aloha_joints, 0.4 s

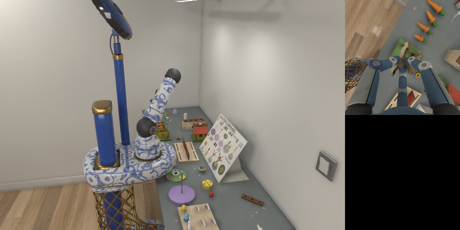R joints -35 42 48 106 -41 30 102, 192 517 169, -7 35 -94, 100 3 -6, 2, tips 0 -13 146, 5 4 146, -6 4 145. Torso joints 591. Base. Camera -54 -1261 953, 19 90 -39, 98 -20 -1
[-0.613, 0.731, 0.837, 1.841, -0.711, 0.529, 1.783, 0.01, 0.000, -0.013, 0.146, 0.005, 0.004, 0.146, -0.006, 0.004, 0.145, 0.591, 0.000, 0.000, 0.000]

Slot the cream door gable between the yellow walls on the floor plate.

[-0.625, 0.765, 0.832, 1.804, -0.700, 0.569, 1.771, 0.00, 0.000, -0.002, 0.141, -0.007, -0.004, 0.137, 0.005, -0.003, 0.138, 0.591, 0.000, 0.000, 0.000]
